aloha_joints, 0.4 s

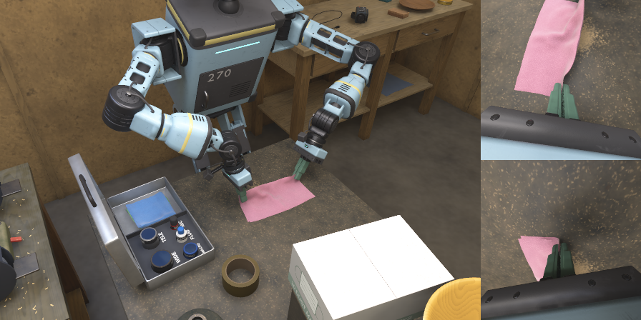R joints 116 41 -118 109 75 -54 162, 482 -175 28, 16 14 -98, -99 -1 -16, 2. L joints 100 36 -104 102 -100 34 -26, 486 39 27, 15 -58 -80, -98 0 -18, 2. Torso joints 437. Base. Camera 1237 -621 930, -66 38 -65, 50 86 0
[1.747, 0.624, -1.820, 1.786, -1.749, 0.601, -0.460, 0.02, 2.020, 0.712, -2.068, 1.901, 1.317, -0.935, 2.828, 0.02, 0.437, 0.000, 0.000, 0.000]

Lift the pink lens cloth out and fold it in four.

[1.747, 0.623, -1.821, 1.785, -1.749, 0.602, -0.460, 0.31, 2.019, 0.712, -2.069, 1.899, 1.318, -0.934, 2.826, 0.31, 0.437, 0.000, 0.000, 0.000]
